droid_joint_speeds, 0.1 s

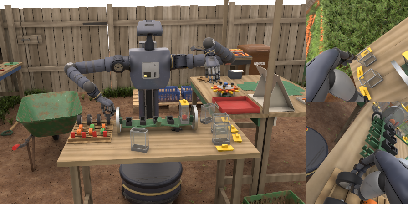R joints -18 86 4 122 114 -62 -67, 339 -302 66, 0 0 -100, 4 100 0, 17, tips 15 31 124, 24 62 126, 6 63 125, -10 41 57, -22 42 51. L joints 107 75 -76 120 84 -87 42, 466 320 315, 0 1 -100, -100 4 0, 96, tips 15 12 123, 21 -106 124, 4 -106 125, -13 -107 122, -28 -104 102. Torso joints 652. Base. Camera 2091 -179 750, -94 9 -33, 10 99 -1

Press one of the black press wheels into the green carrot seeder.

[0.09, -0.28, 0.11, 0.00, -0.19, -0.29, 0.13, 0.98, 0.000, 0.000, 0.000, 0.000, 0.000, 0.000, 0.000, 0.000, 0.000, 0.000, 0.000, 0.000, 0.000, 0.000, 0.000, 0.02, -0.02, 0.01, -0.01, 0.01, -0.02, 0.00, 0.00, 0.000, 0.000, 0.000, 0.000, 0.000, 0.000, 0.000, 0.000, 0.000, 0.000, 0.000, 0.000, 0.000, 0.000, 0.000, -0.008, 0.000, 0.000, 0.00]
